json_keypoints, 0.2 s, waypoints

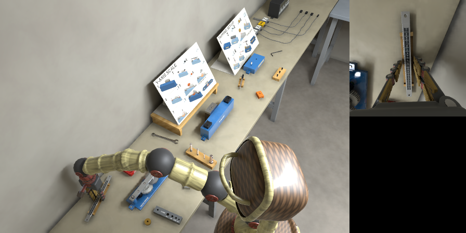R 778 200 28, 1 0 -100, 98 20 1, 37. Base. Camera -24 606 1472, 38 -55 -75, -86 -50 -7
{"arm": {"points": [776.9, 200.3, 147.8, 749.5, 194.6, 27.6, 805.5, 206.3, 27.9]}, "base": [0.0, 0.0, 0.000]}

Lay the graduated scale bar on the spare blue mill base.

{"arm": {"points": [775.6, 199.5, 148.9, 762.7, 197.2, 28.8, 791.3, 203.1, 29.1]}, "base": [0.0, 0.1, 0.000]}
